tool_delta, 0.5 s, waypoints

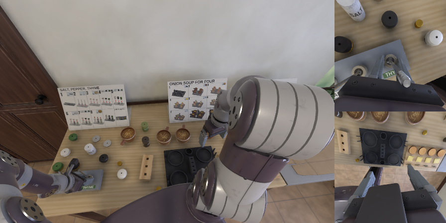R 193 532 324, 1 100 0, 92 -1 38, 94. L -415 788 239, 17 91 39, 91 1 -42, 34. Base. Head -22 48. Camera 1705, 0 74 67, 100 0 0

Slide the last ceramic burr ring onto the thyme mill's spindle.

R500500500 L498500504501500500488 B500500500
